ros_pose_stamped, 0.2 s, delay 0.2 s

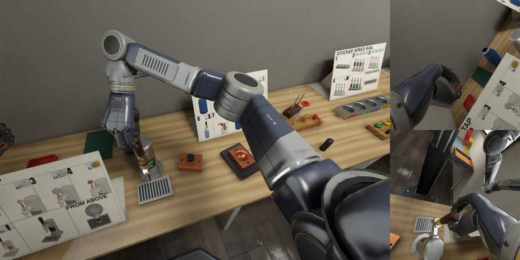R 451 53 337, 0 0 -100, -92 38 0, 25, tips 15 27 124, 23 67 125, 6 68 125, -10 42 56, -22 42 51. L 493 364 377, 32 12 -94, -89 39 -25, 14, tips 15 -31 124, 24 -60 125, 6 -60 125, -10 -43 56, -22 -42 51. Base. Head -17 49. Camera 109 -21 726, 63 -20 -75, -30 -95 0
right_pose: {position: {x: 0.4510, y: 0.0526, z: 0.3365}, orientation: {x: 0.556, y: -0.831, z: 0.002, w: 0.000}}
right_gripper: {position: 0.0249}
right_thumb: {thumb_x: 0.0152, thumb_y: 0.0275, thumb_z: 0.1240}
right_index: {index_x: 0.0234, index_y: 0.0671, index_z: 0.1249}
right_middle: {middle_x: 0.0058, middle_y: 0.0676, middle_z: 0.1251}
right_ring: {ring_x: -0.0100, ring_y: 0.0419, ring_z: 0.0561}
right_little: {little_x: -0.0219, little_y: 0.0422, little_z: 0.0506}
left_pose: {position: {x: 0.4928, y: 0.3636, z: 0.3774}, orientation: {x: -0.550, y: 0.817, z: -0.039, w: 0.169}}
left_gripper: {position: 0.0144}
left_thumb: {thumb_x: 0.0151, thumb_y: -0.0308, thumb_z: 0.1243}
left_index: {index_x: 0.0236, index_y: -0.0603, index_z: 0.1252}
left_middle: {middle_x: 0.0065, middle_y: -0.0601, middle_z: 0.1254}
left_ring: {ring_x: -0.0105, ring_y: -0.0430, ring_z: 0.0556}
left_little: {little_x: -0.0221, little_y: -0.0421, little_z: 0.0512}
base: {forward: 0.0000, left: 0.0000, turn_left: 0.000}
head: {pan: -0.302, tilt: 0.849}

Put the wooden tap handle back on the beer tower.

right_pose: {position: {x: 0.4512, y: 0.0540, z: 0.3329}, orientation: {x: 0.556, y: -0.831, z: 0.002, w: 0.001}}
right_gripper: {position: 0.0104}
right_thumb: {thumb_x: 0.0163, thumb_y: 0.0412, thumb_z: 0.1202}
right_index: {index_x: 0.0225, index_y: 0.0601, index_z: 0.1232}
right_middle: {middle_x: 0.0056, middle_y: 0.0607, middle_z: 0.1230}
right_ring: {ring_x: -0.0105, ring_y: 0.0414, ring_z: 0.0568}
right_little: {little_x: -0.0216, little_y: 0.0422, little_z: 0.0505}
left_pose: {position: {x: 0.4927, y: 0.3638, z: 0.3775}, orientation: {x: -0.550, y: 0.817, z: -0.039, w: 0.169}}
left_gripper: {position: 0.0002}
left_thumb: {thumb_x: 0.0168, thumb_y: -0.0418, thumb_z: 0.1213}
left_index: {index_x: 0.0224, index_y: -0.0537, index_z: 0.1232}
left_middle: {middle_x: 0.0064, middle_y: -0.0569, middle_z: 0.1242}
left_ring: {ring_x: -0.0107, ring_y: -0.0433, ring_z: 0.0553}
left_little: {little_x: -0.0214, little_y: -0.0412, little_z: 0.0519}
base: {forward: 0.0002, left: 0.0001, turn_left: 0.000}
head: {pan: -0.299, tilt: 0.848}
